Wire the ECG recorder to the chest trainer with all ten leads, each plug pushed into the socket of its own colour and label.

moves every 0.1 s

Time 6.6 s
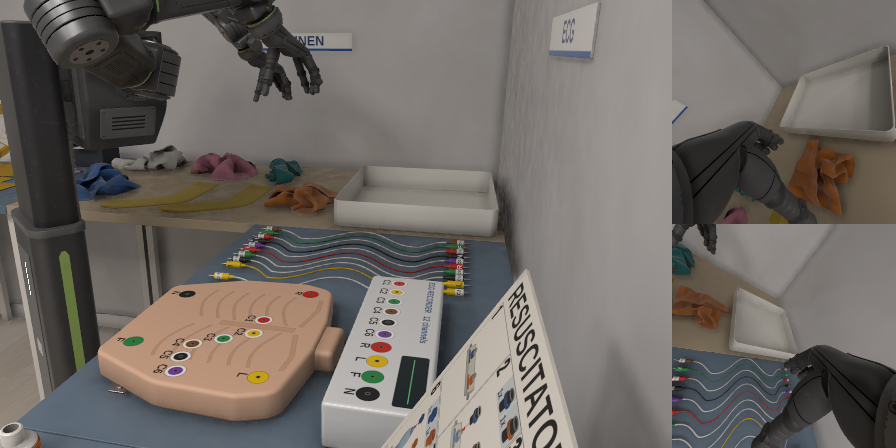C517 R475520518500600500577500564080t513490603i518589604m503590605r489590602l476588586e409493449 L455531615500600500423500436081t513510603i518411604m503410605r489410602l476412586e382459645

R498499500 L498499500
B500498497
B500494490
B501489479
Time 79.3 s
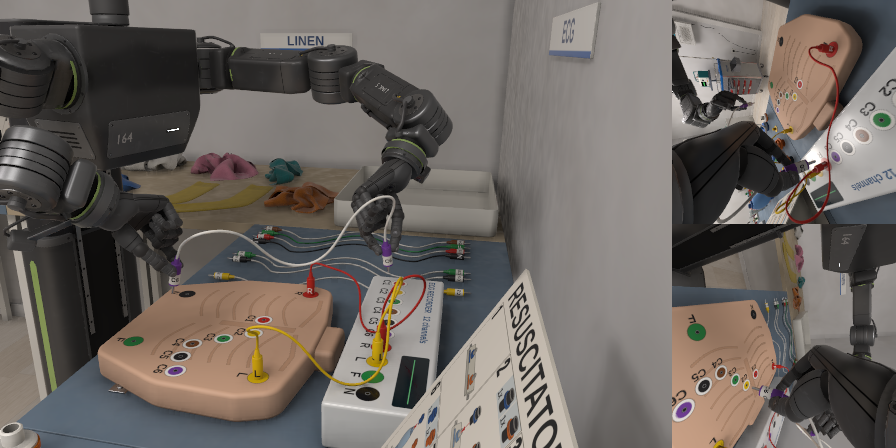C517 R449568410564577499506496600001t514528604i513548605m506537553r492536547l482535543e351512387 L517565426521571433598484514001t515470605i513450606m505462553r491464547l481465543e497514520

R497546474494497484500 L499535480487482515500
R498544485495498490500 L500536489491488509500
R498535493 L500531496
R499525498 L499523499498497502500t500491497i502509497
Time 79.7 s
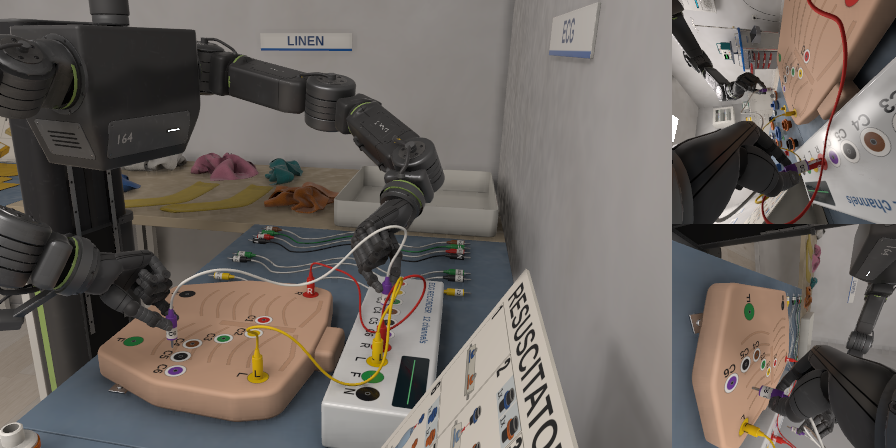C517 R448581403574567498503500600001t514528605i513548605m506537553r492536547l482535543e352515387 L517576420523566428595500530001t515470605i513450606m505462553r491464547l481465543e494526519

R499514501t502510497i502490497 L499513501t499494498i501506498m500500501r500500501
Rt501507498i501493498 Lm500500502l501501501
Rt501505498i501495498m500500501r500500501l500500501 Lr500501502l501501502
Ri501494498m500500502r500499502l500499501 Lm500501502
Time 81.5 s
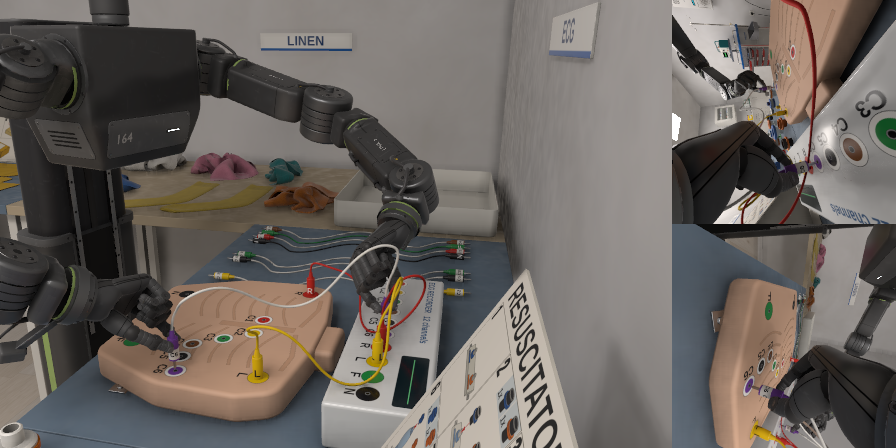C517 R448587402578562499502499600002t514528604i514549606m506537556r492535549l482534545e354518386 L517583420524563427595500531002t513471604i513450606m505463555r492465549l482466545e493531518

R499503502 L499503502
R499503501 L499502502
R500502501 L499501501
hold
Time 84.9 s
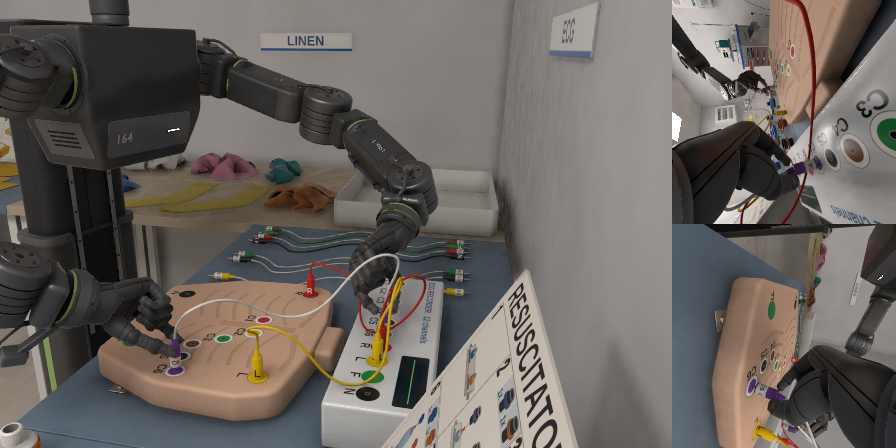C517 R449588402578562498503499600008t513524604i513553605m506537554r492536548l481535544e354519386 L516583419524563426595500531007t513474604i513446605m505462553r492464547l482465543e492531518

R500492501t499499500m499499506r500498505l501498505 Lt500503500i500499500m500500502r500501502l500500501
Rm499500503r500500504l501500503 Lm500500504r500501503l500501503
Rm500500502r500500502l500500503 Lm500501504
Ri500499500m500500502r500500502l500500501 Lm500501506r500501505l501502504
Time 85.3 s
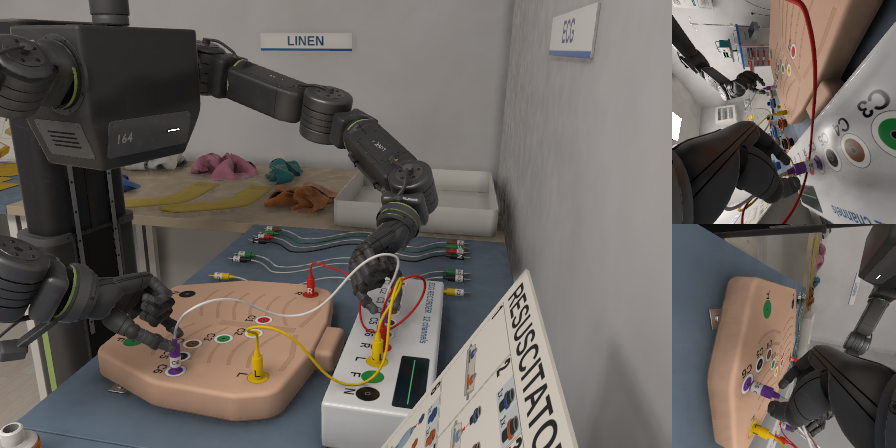C517 R449587402578562498503499600009t513524604i513555605m505536558r492535552l482534548e354518386 L516582419524563426595500531009t513476604i513446605m505463557r492465550l482466546e493531518

Rm500500502l500500501 Ll500500503
Rm500500502r500500502l500500501 Lm500500504r500501504
R500500501t500504500i500496500m500501503r500500502l501499502 Lt500495500i500505500m500500503r500500503l500501503
R500501502 Lr500500502l501501502
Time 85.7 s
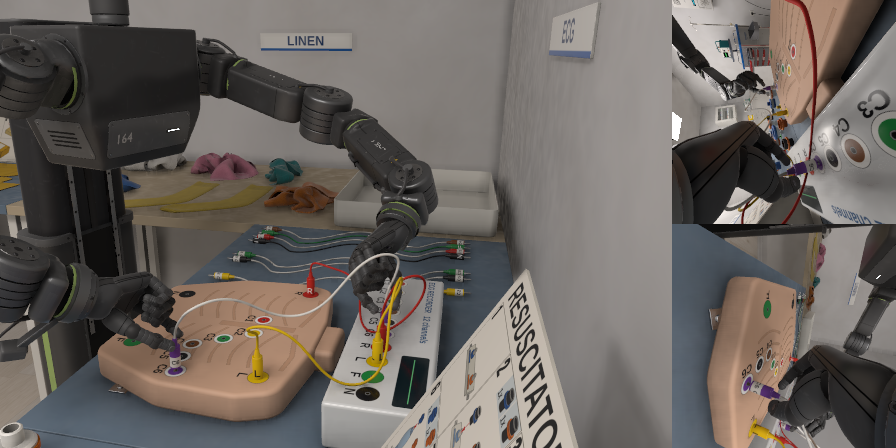C517 R449587402578562498503499600006t513526604i513553605m506536561r492534555l482533549e354518386 L516582419524563426595500531006t513474604i513448606m506464562r492466555l482467549e493531518

R500502502t500504500i500496500 L500500501i500506500
R500502502t500504500i501496500 L500501501t500496500i501506500
R500502501t500504500i501496500 Lt500496500i501506500
Rt500504500i501496500 L500501502t500496500
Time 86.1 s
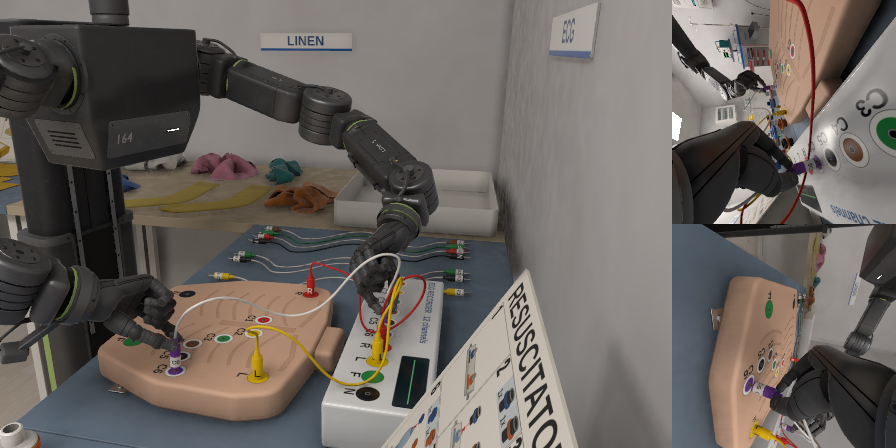C517 R449587402578562498503499600001t512530605i514549605m505537562r492534555l482533550e354518386 L516583419524563426595500531000t513470605i514453606m506464562r492466556l482467550e492531518

R500501501t501500500i500498500 L500501502t500497499i501505498
Rt501506498i500493498m500500499 Lt501493497i502509496m500500498r500500498l500500499
R501501501t502513495i502487495m500500497r500500498l500500498 Ll500500498
Rt503518493i503483493l501500498 L500501501t501490497i502512496m500500497r500500497
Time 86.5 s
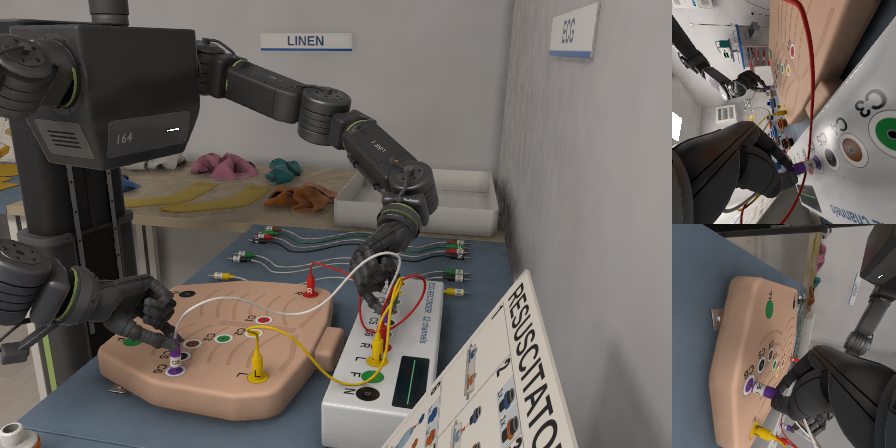C517 R449588402578562498503499600000t512532604i513547605m505537560r492534554l482533549e354519386 L516583419524563426595500531000t513470604i514454605m506463561r492466554l482467549e492531517

Ri503484493m500500497r500500498 Lt501489497m500500497l500500498
Ri503484493m500500497r500500498l501500498 Lt501488496i502514495r500500498l500500498
Rt502516494r500500498 Lt501487496i502515495m500500497r500500498
Rm500500497r500500498l500500498 Lt501486495i502516494r500500498l500499498
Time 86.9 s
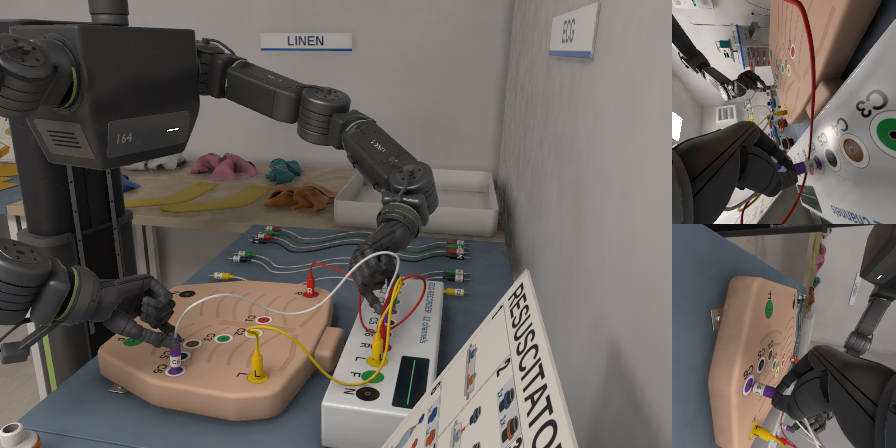C517 R449587403578562499503499600000t512533604i514547605m506537557r492534552l483533547e354519386 L516583419524563426595500531000t513469604i514455606m506463557r492466552l482467546e492531517

R500502500i503484493r500500498l500500498 L501503501t501485495i502517493m500500497r500500498
R500504500 L501504501t502483494i503519492r500500498l500499498
R501507499m500500498r500500498l500500498 L502506501t502481493i502520491m500500498r500500498
R501509498 L503508501
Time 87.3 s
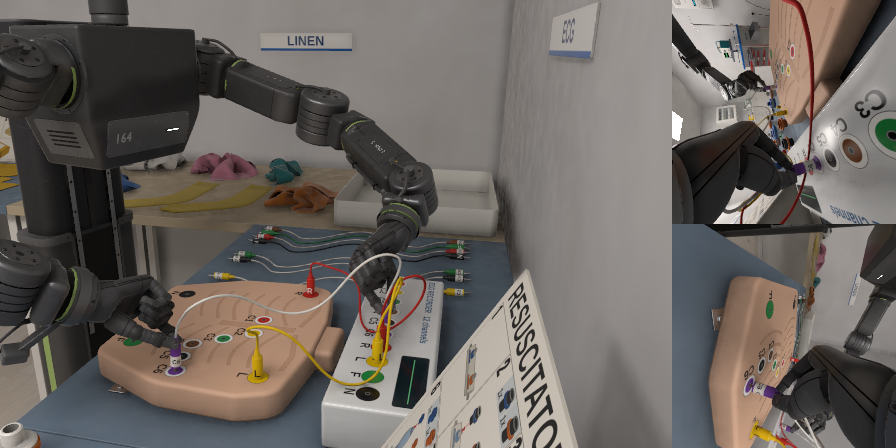C517 R449588403579562499502499600000t511533604i514547605m506537555r492534550l482533545e355519386 L516583419524563426595501531000t512469604i514455606m506463555r492466549l482466544e492532517

R501511498m500500498r500500498l500501499 L502509500m500499498r500499498l500499499
R501512498 L502509500
R501513498 L502508499
hold
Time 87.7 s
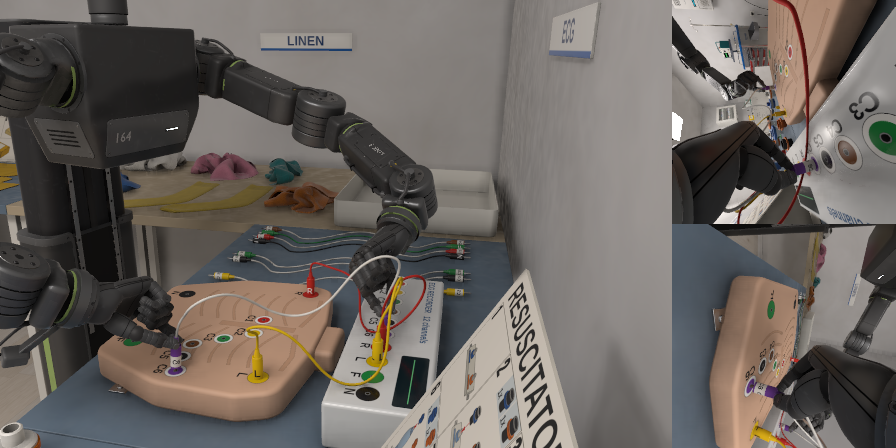C517 R449588403579561499502499600000t510534603i513548605m506537554r492534548l482534544e355520386 L516584420524563426595501531000t512468604i514455606m506462553r492465548l482465544e490533515

Rm500501499r500501499l500501499 Li504521491r499499499l500500499
hold
hold
R501510495
R500509493r499501499
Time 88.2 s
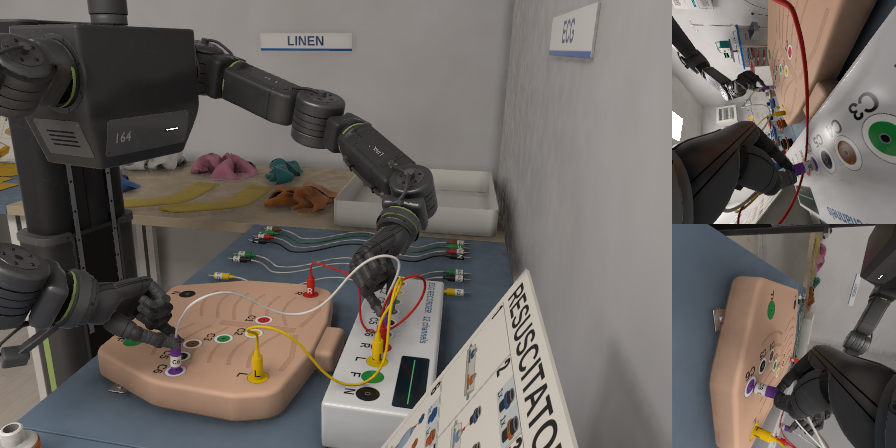C517 R449588403579561499502499600000t510534603i513548605m506538553r492535548l482535543e355520386 L516584420524563426595501531000t512468604i514455606m506462553r491464547l481465543e490533515

R500509493
R501510494
R502508496
R502509497
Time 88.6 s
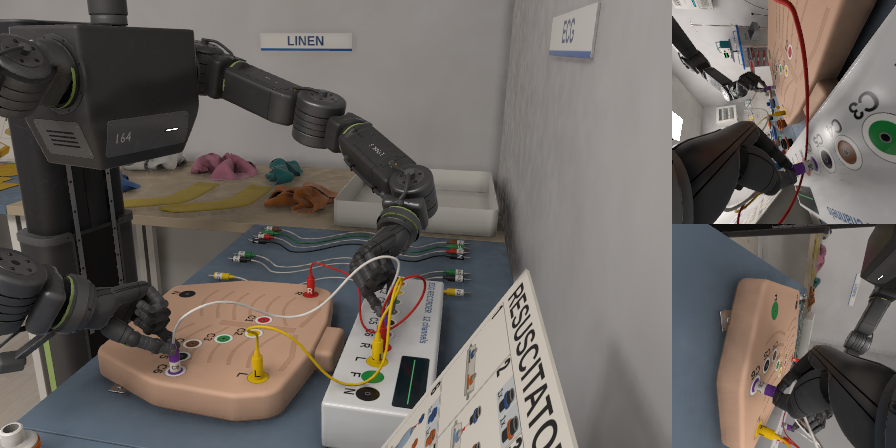C517 R448589402579561499502499600000t512535603i513548605m506538553r491536547l482535543e355520386 L516584420524563426595501531000t512468604i514455606m506462553r491464547l481465543e490533515

hold
hold
hold
R501504499r500501500 L501503500t503481493
R500500501t502509496i502486495m500500501r500500501l500500501 L500500501t502486495i503515494m500500502r500500501l500500501
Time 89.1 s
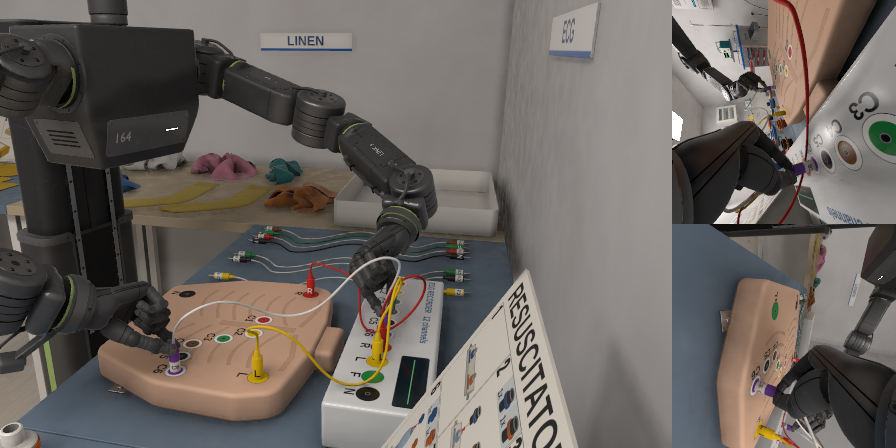C517 R448589402579561499502499600000t512535603i513548605m506538553r491536547l482535543e355520386 L516584420524563426595501531000t512468604i514455606m506462553r491464547l481465543e490533515

R500500501t502499499i501497498m500499503r500499503l501498502 L499499501t502497498i501502498m500500505r500501503l501502504
R499499501t501491501i500505500m500497507r500498507l501498505 L499498502t501506500i499492499m500501509r500502507
R495496502t500490501i499507500m500499507r500499505l500499506 L498496507t500508500i498490499m500501507r500501505l501502506
R490491504t500490501i499507500l500500504 L496491513t500508500i498490499
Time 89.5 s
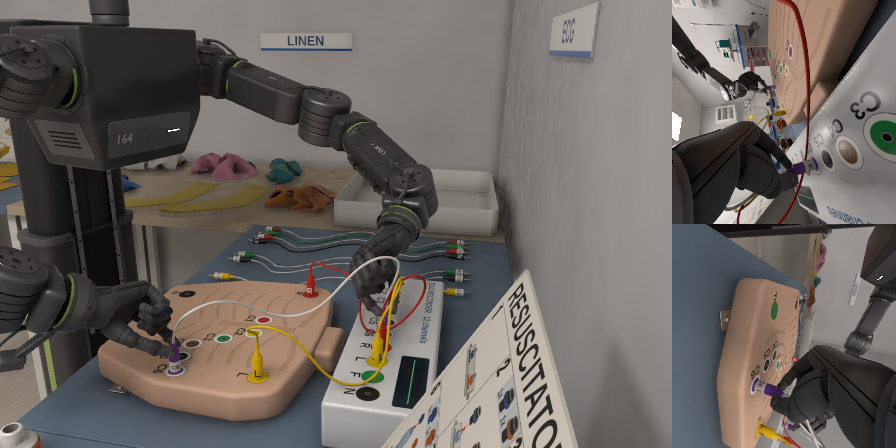C517 R448589401578562499503499600003t513528604i513552605m506536559r491534553l482533548e354519386 L516584420524563427595500532004t513473604i513450605m506463561r491466552l482467547e492532518

R486480512499500503500t500495501i499505500m499501503r500500502l500500502 L494483522503503497500t500504500i499494500m500500502r500500502
R485471521500500507500i500501500 L494478532506507494500i500499500
R489468535501500514500r500500502 L495479541512514489500r500500502
R494470548501500520500t500501500m500500501l500500501 L497483548517520484500
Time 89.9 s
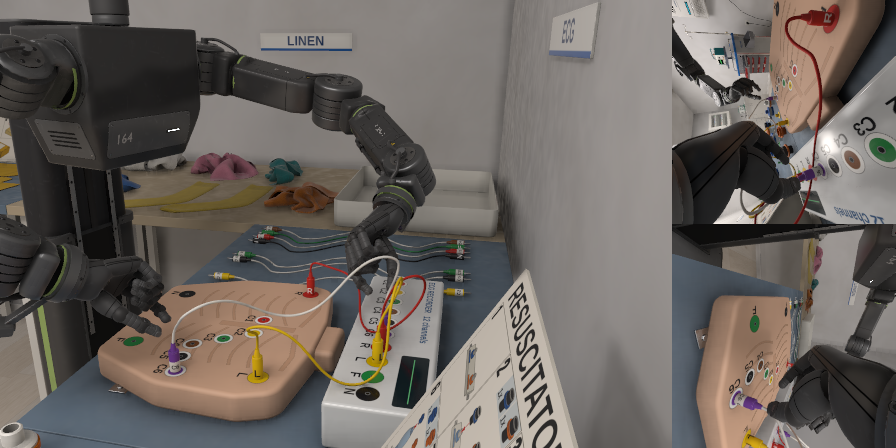C517 R444582407574567498503499600010t513523605i513556605m505537562r491534554l482533549e349513388 L515578428523566429597493525010t513477604i513445605m506464563r491466555l482467550e498524528

R500475559501500524500i500499500r500500501 L501488552521524481500
R505480566501501526500 L506493555523526480500
R508484571501502527500e539526487 L510496556524527479500
R510488574501502527500e556533486 L514499557524527479500
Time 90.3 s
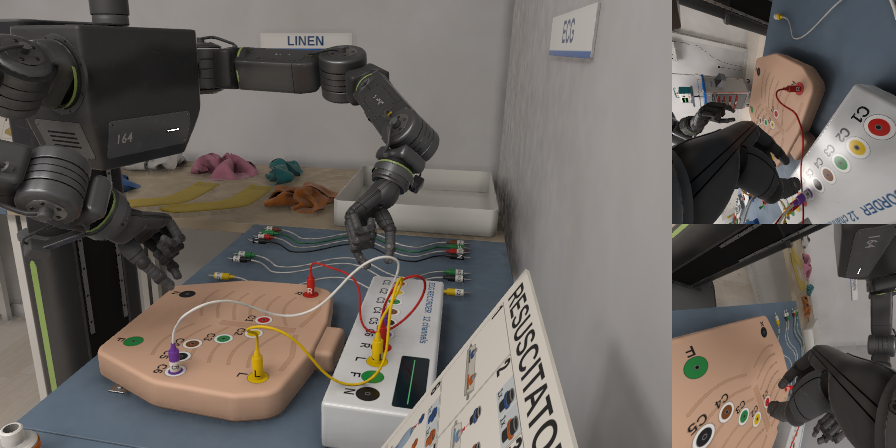C517 R444575427552585500502499600009t513524605i513555605m505537562r491534555l482533550e354516386 L515576445521577439595470494010t513477604i513445605m506464563r491466555l482467550e501511533

R512491577501502527500e573536487 L517500557524526479500
R513494579501502527500 L520502557524526479500
R514497581501502526500 L522503556524526479500
R515500582502502526500 L524504555524526479500
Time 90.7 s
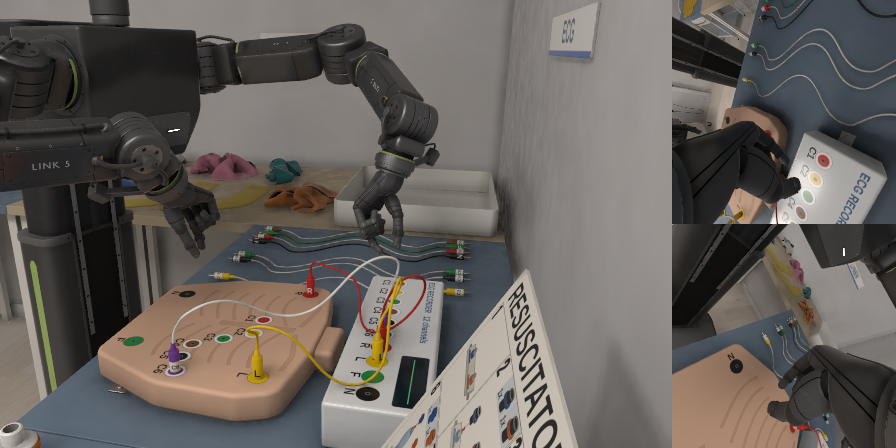C517 R447574452525597500504499600009t513524605i513555605m505537562r491534555l482533550e380528383 L521576463524585454579455459010t513477604i513445605m506464563r491466555l482467550e501502536

R514502583502501526500 L526505553524526478500e497480498
R514505584502501527500 L528506551524527478500e496481497
R513507583502501527500 L529507549524527478500e496484495
R513510581502501527500 L531508546524527478500e496488493
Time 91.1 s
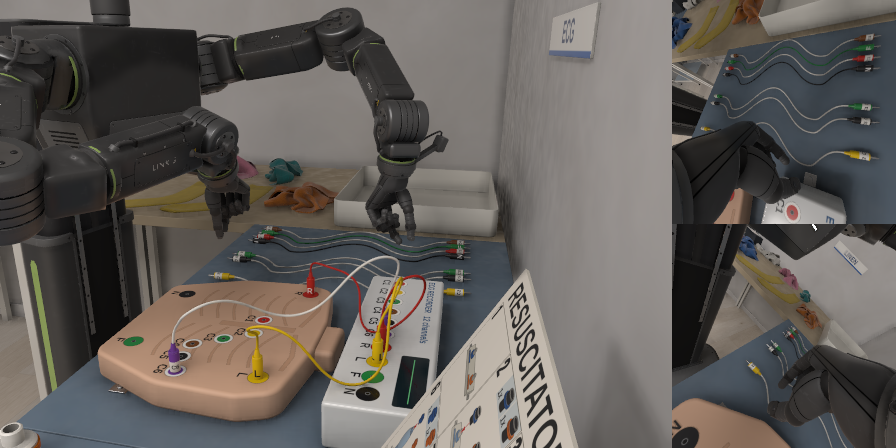C517 R451575478495600501505499600009t513524605i513555605m505537562r491534555l482533550e413538394 L530579480533589468551454427010t513477604i513445605m506464563r491466555l482467550e500496536

R512513578502501527500 L531510542524527478500
R510517575502501527500 L532511539524527478500
R509521571502501527500 L531514534524527477500
R507525565502501527500e538518562 L531516529524527477500e499512486
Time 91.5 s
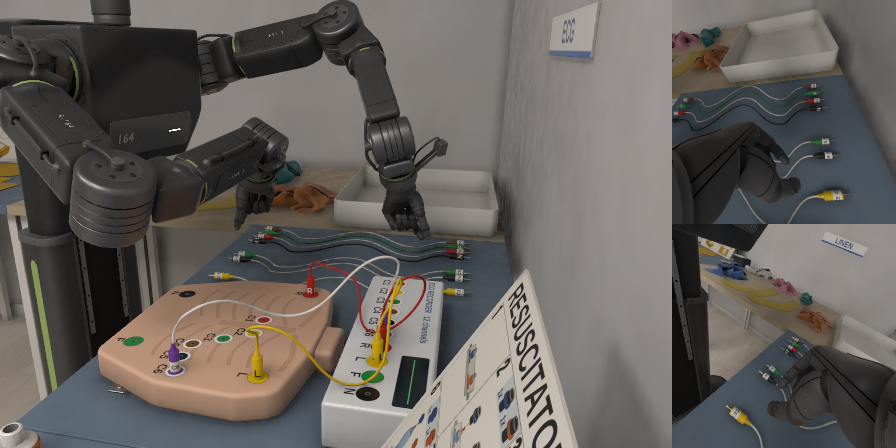C517 R453580503465594502506501600009t513524605i513555605m505537562r491534555l482533550e433545414 L540583494546586479517468407010t513477604i513445605m506464563r491466555l482467550e499494534

R505530556503501526500e529514557 L529520522524526478500e501523487
R504534546503502524500e519516551 L526524516522525479500e503533490
R502536534502502519500 L519528510518520483500e503538493
R501536522502502514500 L513530505513515487500e502539494
